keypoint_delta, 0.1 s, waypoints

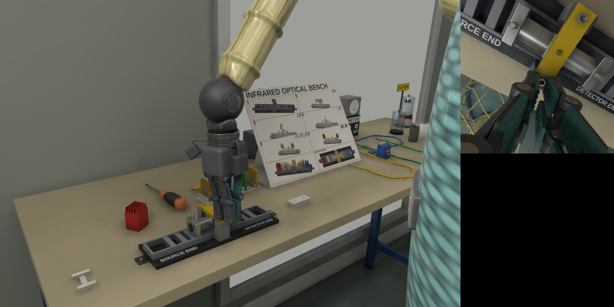R -5 354 680, 5 100 -4, 66 0 75, 8. Camera 433, 0 32 95, 100 0 0

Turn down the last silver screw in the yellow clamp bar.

R496500497487501511496501478
